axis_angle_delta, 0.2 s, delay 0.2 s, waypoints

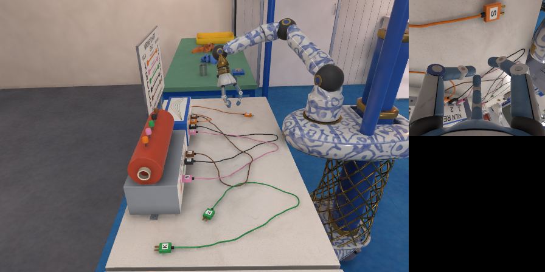R 444 -156 934, -19 41 -89, -44 78 45, 28, tips 0 -11 133, 28 16 147, -20 12 147. Base. Camera 541 1116 1500, 3 -86 -50, -100 -1 -4

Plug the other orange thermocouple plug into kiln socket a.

position: -2.5 -1.5 -0.5; rotation: 0.01 0.01 1.00 17.0; gripper: 2.9; thumb: 0.0 0.0 0.0; index: 0.0 0.0 0.0; middle: -0.1 0.0 -0.1
